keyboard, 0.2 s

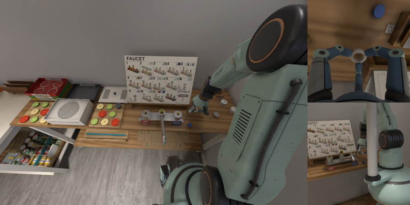R 282 637 375, -4 100 2, -90 -4 44, 34, tips 0 -26 132, 22 12 132, -21 12 132. Base. Camera 689, 0 83 57, 100 0 0

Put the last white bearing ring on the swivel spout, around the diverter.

> a7 r34 s24 e1 x15
